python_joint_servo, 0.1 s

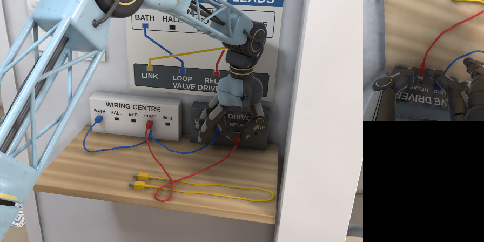R joints 16 41 -10 77 12 57 -132, 817 -291 74, 11 2 -99, -22 98 -1, 11, tips 0 -22 176, 30 95 175, 0 12 178, -30 102 173. Torso joints 335. Camera -243 -392 626, 87 21 -44, 24 -97 1
arm.servo_j([0.284, 0.713, -0.168, 1.353, 0.207, 0.995, -2.303])
arm.gripper.move(0.011)
arm.move_thumb(0.000, -0.022, 0.176)
arm.move_index(0.030, 0.095, 0.175)
arm.move_middle(0.000, 0.012, 0.178)
arm.move_ring(-0.030, 0.102, 0.173)
torso.move(0.335)

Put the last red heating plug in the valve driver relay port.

arm.servo_j([0.288, 0.735, -0.161, 1.312, 0.206, 1.026, -2.307])
arm.gripper.move(0.001)
arm.move_thumb(0.000, -0.012, 0.172)
arm.move_middle(0.000, -0.002, 0.172)
